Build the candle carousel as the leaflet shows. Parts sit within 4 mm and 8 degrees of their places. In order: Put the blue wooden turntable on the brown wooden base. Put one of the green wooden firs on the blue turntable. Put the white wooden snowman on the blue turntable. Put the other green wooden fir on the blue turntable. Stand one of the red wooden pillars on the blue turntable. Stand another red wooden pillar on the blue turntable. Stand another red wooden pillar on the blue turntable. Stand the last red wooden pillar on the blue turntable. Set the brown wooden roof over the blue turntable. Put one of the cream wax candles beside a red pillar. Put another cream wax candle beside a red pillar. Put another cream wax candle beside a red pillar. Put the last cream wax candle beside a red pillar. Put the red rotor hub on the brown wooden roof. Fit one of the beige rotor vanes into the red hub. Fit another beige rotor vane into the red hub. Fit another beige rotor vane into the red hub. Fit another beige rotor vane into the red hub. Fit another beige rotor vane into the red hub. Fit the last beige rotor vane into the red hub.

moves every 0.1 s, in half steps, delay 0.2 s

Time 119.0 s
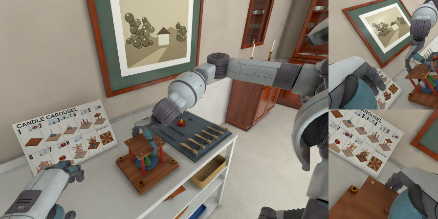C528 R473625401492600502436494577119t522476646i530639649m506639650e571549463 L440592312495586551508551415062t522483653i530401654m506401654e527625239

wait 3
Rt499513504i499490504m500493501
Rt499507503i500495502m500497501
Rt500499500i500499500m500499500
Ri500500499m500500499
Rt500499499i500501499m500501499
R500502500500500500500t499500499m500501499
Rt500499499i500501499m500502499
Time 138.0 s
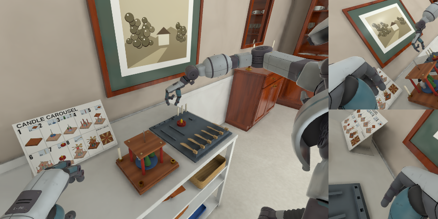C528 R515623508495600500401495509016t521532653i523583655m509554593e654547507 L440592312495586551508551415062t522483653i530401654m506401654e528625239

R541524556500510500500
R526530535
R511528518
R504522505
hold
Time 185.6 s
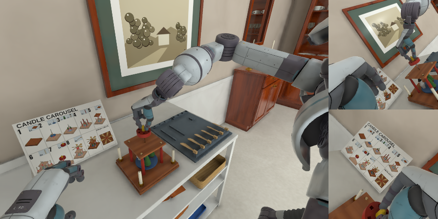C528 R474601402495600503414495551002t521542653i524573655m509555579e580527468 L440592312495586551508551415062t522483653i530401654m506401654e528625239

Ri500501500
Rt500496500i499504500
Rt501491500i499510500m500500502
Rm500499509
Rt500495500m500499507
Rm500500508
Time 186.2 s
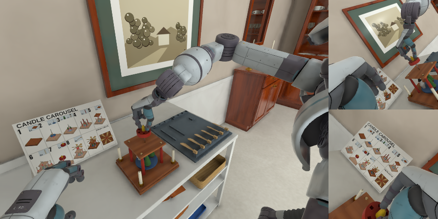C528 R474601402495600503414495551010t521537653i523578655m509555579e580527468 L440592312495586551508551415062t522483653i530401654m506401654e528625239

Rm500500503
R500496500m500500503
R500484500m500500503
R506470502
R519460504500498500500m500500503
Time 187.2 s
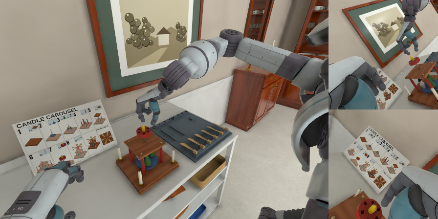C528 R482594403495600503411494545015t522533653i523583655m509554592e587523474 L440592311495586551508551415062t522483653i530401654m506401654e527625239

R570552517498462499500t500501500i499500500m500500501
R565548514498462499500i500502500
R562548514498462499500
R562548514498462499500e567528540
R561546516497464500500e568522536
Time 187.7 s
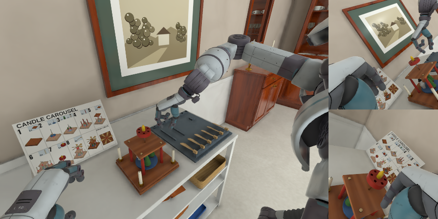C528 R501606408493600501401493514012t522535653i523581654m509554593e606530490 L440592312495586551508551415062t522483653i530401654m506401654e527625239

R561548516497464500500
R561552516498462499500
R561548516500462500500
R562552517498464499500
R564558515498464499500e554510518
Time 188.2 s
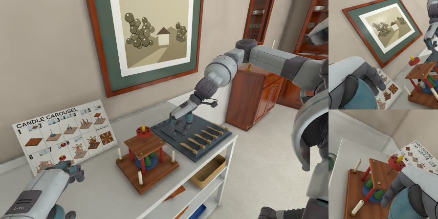C528 R518619412493600499402493480014t522534653i523583655m509554593e624537499 L440592312495586551508551415062t522483653i530401654m506401654e527625239

R565564516498464499500e548502513
R559566514498468499500e537502510
R546562512498476499500e524504508
R531556508498486499500e514516505
R515540506500494500500e504518501
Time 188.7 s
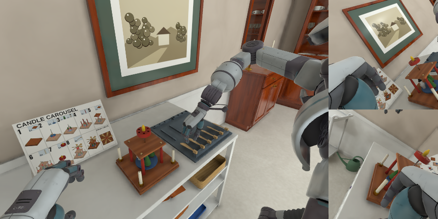C528 R534634415493600496414493450014t522534653i523583655m509554593e638540504 L440592312495586551508551415062t522483653i530401654m506401654e527625239

R506526502
R503516500
hold
hold
hold
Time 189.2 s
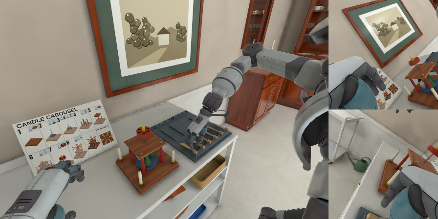C528 R539644417494600496417492444014t522534653i523583655m509554593e639544505 L440592312495586551508551415062t522483653i530401654m506401654e528625240

R500508500
R500518500
R500528500
R499532502
R500530500500500497500
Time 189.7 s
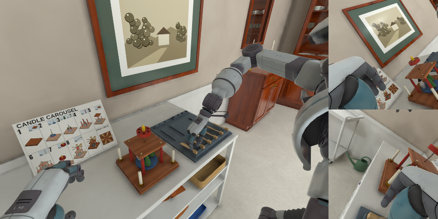C528 R539645417494600496417493444014t522534653i523583655m509554593e639545505 L440592312495586551508551415062t522483653i530401654m506401654e528624240

R500522500
R500510500500500500500
R500504500
hold
Rt500502500
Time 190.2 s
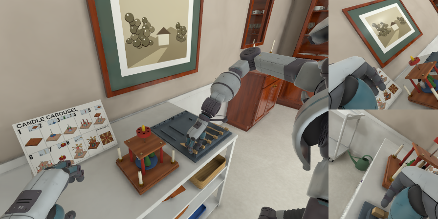C528 R538652417495600495417493444014t522534653i523583655m509554593e638550504 L440592312495586551508551415062t522483653i530401654m506401654e528624240

Rt500505500i500496500
hold
Rt500505500
Rt500505500i500496500
hold
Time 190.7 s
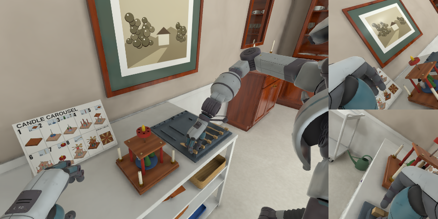C528 R538652417495600496417493444009t522538653i523579655m509554593e638550505 L440592312495586551508551415062t522483653i530401654m506401654e528624240

Rt500504500i501496500
Rt500504500i501496500
Rt500505500i501496500
Rt500502500i500496500
Rt500502499i500499500
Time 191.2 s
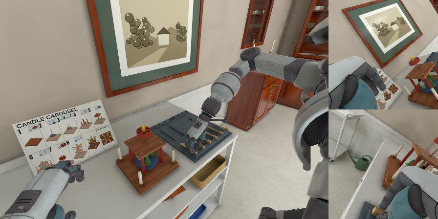C528 R538652417495600496417493444000t522543654i524574655m509554593e638550505 L440592312495586551508551415062t522483653i530401654m506401654e528624240

Rt500507497i500494498m500500497
Rt501513496i502489496m500499496
Rt501514495i502487495
Rt501514496m500500496
Ri502488496m500500496
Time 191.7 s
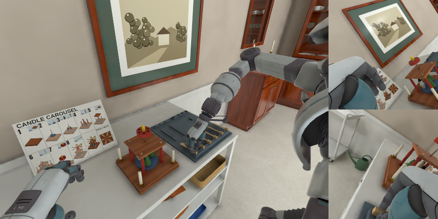C528 R538652417495600496417493444000t522545653i524572654m509554590e638550505 L440592312495586551508551415062t522483653i530401654m506401654e528624240

Rm500500496
Rm500500496
hold
R500498500m500500496
R500488500
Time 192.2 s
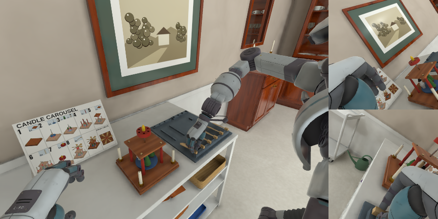C528 R539652417495600496417493444000t521546653i524573654m509554584e638550505 L440592312495586551508551415062t522483653i530401654m506401654e528624240

R498474499m500500497
R497454500e503460500
R493438500t502513496m500501498e500442497
R481420498500504500500e499440494
R468408496502508501500e490438490
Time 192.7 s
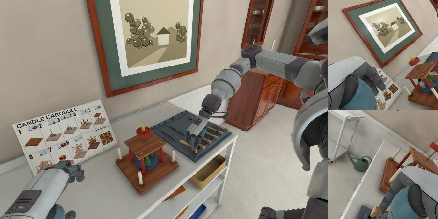C528 R538645417495600495417493444000t521546653i524573654m509554580e638546505 L440592312495586551508551415062t522483653i530401654m506401654e528625239

R454408495502514501500m500501499e478444486 Le500502500
R442416491501518498500
R423412492502520501500
R422436491503522500500
R412436491502524501500e439464472
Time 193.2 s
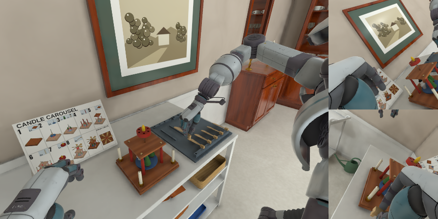C528 R527621415494600497412493454000t521546653i524573654m509555579e635531502 L440591312495586551508551415062t522483653i530401654m506401654e527624239

R407438490503524502500
R407442490503524502500
R407444490503524502500
R406446492503522502500e432470457
R404450491503522502500e429472452
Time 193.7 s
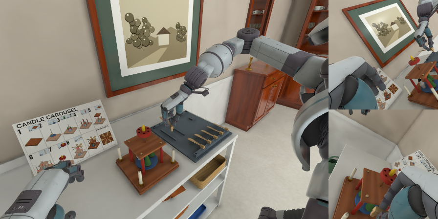C528 R503605413493600500404493473000t521546653i524573654m509556579e618522494 L440592312495586551508551414062t522483653i530401654m506401654e527625239

R404454491503520502500e432476451
R407460490502516501500e434482451
R420480493502512501500e444492458
R436500495500508503500e456504469
R463516500
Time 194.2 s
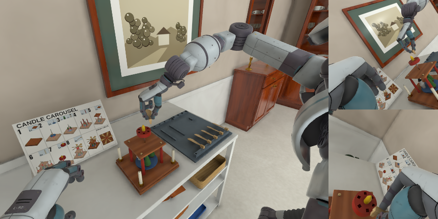C528 R479593411493600503401494490000t521546653i524573654m509556579e600515482 L440592312495586551508551414062t522483653i530401654m506401654e527625239

R487524500
R500520503502500501500
hold
hold
hold
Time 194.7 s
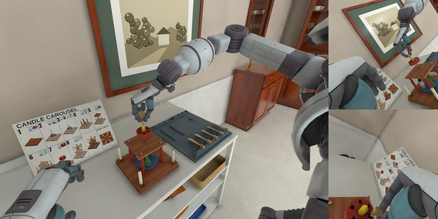C528 R472596411493600503401493493000t521546653i524573654m509556579e593518477 L440592312495586551508551415062t522483653i530401654m506401654e528625240

hold
R502504501500502503500
R503508500499504504500
R503512500
R500510500
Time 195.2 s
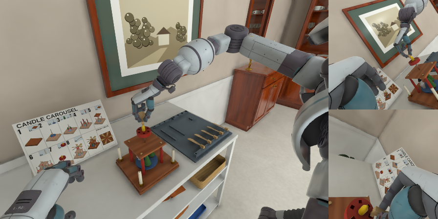C528 R472597411491600504401491494000t521546653i524573654m509556579e594518478 L440592312495586551508551415062t522483653i530401654m506401654e528625240

R499510502
R500510500
R500512500
R500510500
R500510500
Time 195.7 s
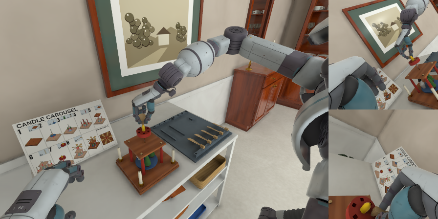C528 R472600411490599503401491494000t521546653i524573654m509556579e593520478 L440592312495586551508551415062t522483653i530401654m506401654e528625240

R500510500
hold
hold
hold
Rt501506498i501494498
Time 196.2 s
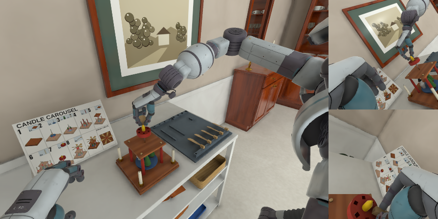C528 R472602411490599503401491494000t521546653i524573654m509556579e593521479 L440592312495586551508551415062t522483653i530401654m506401654e528625240

Rt500501500i500499500
Rt500499500i500501500
hold
Rt500499500i500501500
Rt500499500
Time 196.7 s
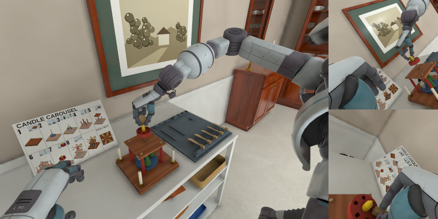C528 R472602411490599503401491494000t521544653i524574655m509556579e593521479 L440592312495586551508551415062t522483653i530401654m506401654e528625240

Rt500495500i499505500m500500501
Rt501491500i499507500m500500502
Rt500493500i499506500m500499509
Rt500496500i499502500m500499506
Ri500499500m500499506
Ri500499500
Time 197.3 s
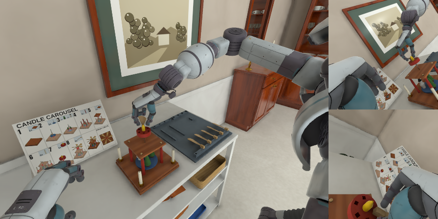C528 R472602411490599503401491494011t521536653i523581655m509555584e593521479 L440592312495586551508551415062t522483653i530401654m506401654e528625240

R500494500m499500503e499488494
R502482501m499500503
R512470501t500498500i500502500
R531458506m500500503
R556476512500494500500m500500503
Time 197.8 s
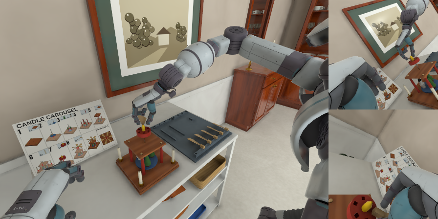C528 R473599411490599503401491494011t521536653i523581655m508554589e593520478 L440592312495586551508551415062t522483653i530401654m506401654e527625239

R578504519498488499500e562496541
R592532521498486499500e572512551
R596548522498482499500e573520550
R594560521498480496500
R593560520498480496500
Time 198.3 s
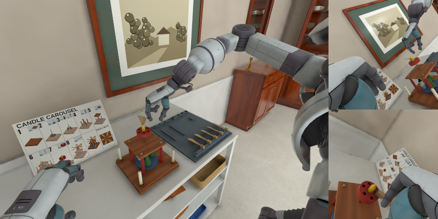C528 R491599414490599502401490486014t521534653i523583655m508554592e607517486 L440592312495586551508551415062t522483653i530401654m506401654e527625240

R591562518497478498500
R590562520497476498500e572532537
R592562521498476496500e570522530 Le502496501
R590560520498478496500e570520527
R591566518498478496500e569522524
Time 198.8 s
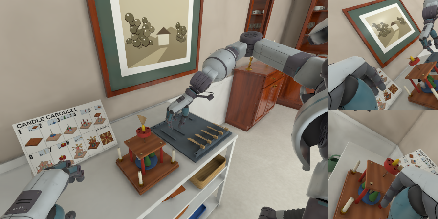C528 R515615419491600499406491467014t521534653i523583655m508554592e626527498 L440592312495586551508551415062t522483653i530401654m506401654e528625240

R588562519497478498500e567518520
R588562519498480496500e562514517
R586564519498484496500e559514514
R574556518500486497500e556526512
R560552513500488497500e556548515
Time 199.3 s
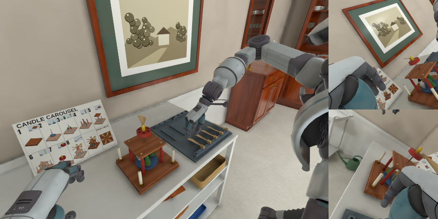C528 R539631424493600496414492450014t521534653i523583655m508554592e645533504 L440592312495586551508551415062t522483653i530401654m506401654e528625240

R543542510e538542509
R525536506
R509522502500498500500
R501510498
hold
